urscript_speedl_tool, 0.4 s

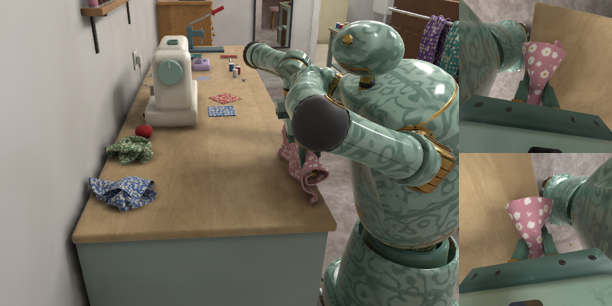R 199 463 1007, 11 99 0, 99 -11 5, 25. L 208 465 855, 11 99 0, -99 11 -4, 24. Base. Camera 686, 0 46 89, 100 0 0

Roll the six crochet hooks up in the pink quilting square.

speedl(in_tool([0.003, -0.053, 0.043, 0.07, 0.01, 0.00]), a=5) # right
rq_move(208) # right
speedl(in_tool([-0.003, 0.052, 0.043, -0.07, 0.00, 0.00]), a=5) # left
rq_move(211) # left
set_base([0.000, 0.000, 0.000])
